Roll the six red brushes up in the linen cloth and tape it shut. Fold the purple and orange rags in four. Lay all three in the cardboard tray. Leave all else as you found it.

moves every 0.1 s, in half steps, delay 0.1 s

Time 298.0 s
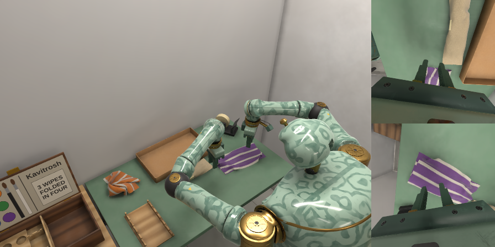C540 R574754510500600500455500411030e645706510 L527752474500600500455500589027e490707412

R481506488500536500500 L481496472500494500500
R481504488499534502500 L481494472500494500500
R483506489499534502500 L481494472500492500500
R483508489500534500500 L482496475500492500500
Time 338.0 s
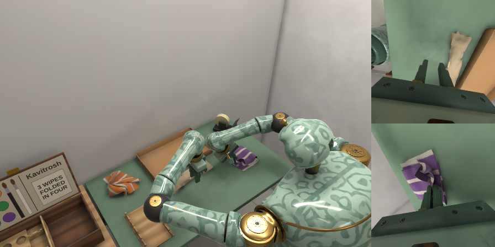C540 R557769502549582530430557457003e600706493 L507747453500600500445500584027e476704387

R504498500500500500510
R507496504500500500515
R507494504
R505494503
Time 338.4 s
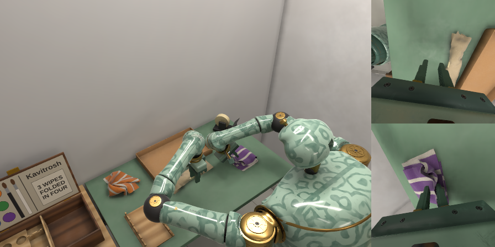C540 R558769503549582530430557457018e601705494 L507747453500600500445500584027e476704387

R497494496499500502500
R488496489497500505500
R481496485496500507500
R481496485495500506500
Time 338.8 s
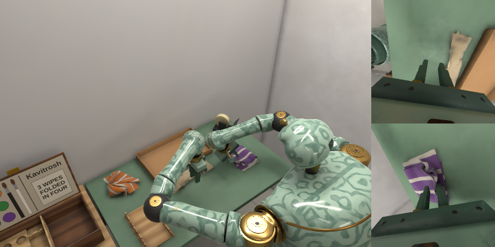C540 R557768502547584529429555457018e601705494 L507747453500600500445500584027e476704387

R484496487495500506500
R490492488495500509497
R501484489492500516500
R512474490486500522500
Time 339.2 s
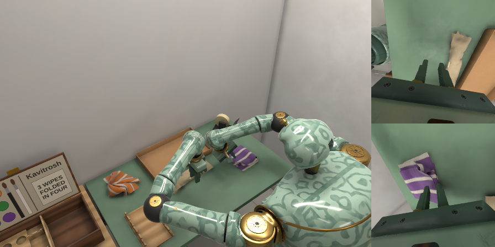C540 R554767499541587525425549454015e603704495 L507748453500600500445500584027e476704387

R520470492484500526500
R523468491484500526495e572502540
R523466490484500526500
R523470491485500524500
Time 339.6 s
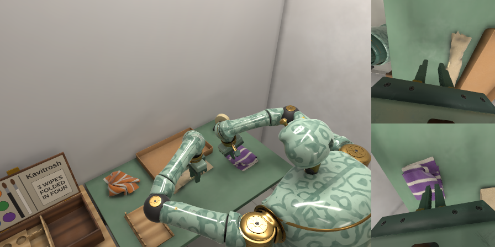C540 R558760497524596515418528450009e617703504 L507748453500600500445500584027e476704387

R513480496490500515500
R505492498
hold
hold
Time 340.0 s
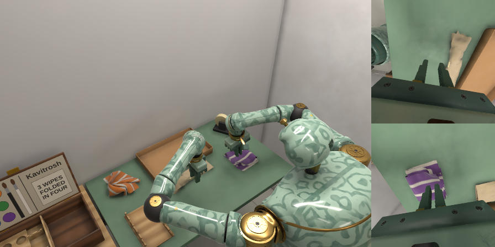C540 R560757497514599509416517449009e623704506 L507747453500600500445500584027e476704387

R526508498496498507503
R551516497492494511497
R564520498490492515500
R560518497490492515495
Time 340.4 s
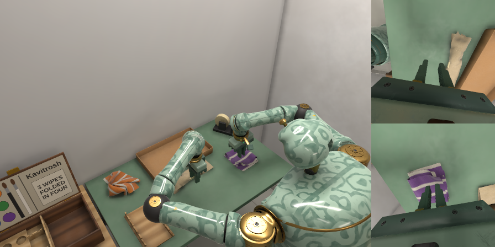C540 R567759496508599506417510446003e635708509 L507747453500600500445500584027e476704387

R547522495492494511500
R533526497494496508500e548536498
R518528496e527532496
R506528497
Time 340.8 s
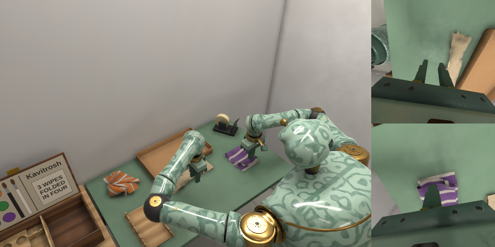C540 R576764496500600500419500442000e647716509 L507747453500600500445500584027e476704387

R498526495
R493522492
R489514487
R483506484
